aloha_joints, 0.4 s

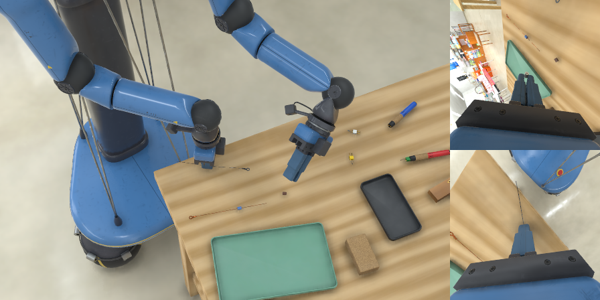R joints -42 9 78 0 -87 -8, 384 62 12, 0 0 -100, -77 64 0, 0. L joints 18 15 74 51 -86 -21, 568 190 113, 29 -72 -63, 14 68 -72, 7. Torso joints 774. Camera 1120 -349 1488, -43 27 -86, 53 85 0
[0.310, 0.259, 1.289, 0.894, -1.505, -0.368, 0.07, -0.739, 0.166, 1.361, 0.001, -1.526, -0.142, 0.00, 0.774]

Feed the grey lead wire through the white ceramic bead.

[0.311, 0.259, 1.290, 0.894, -1.505, -0.368, 0.00, -0.752, 0.164, 1.460, -0.012, -1.603, -0.242, 0.00, 0.774]
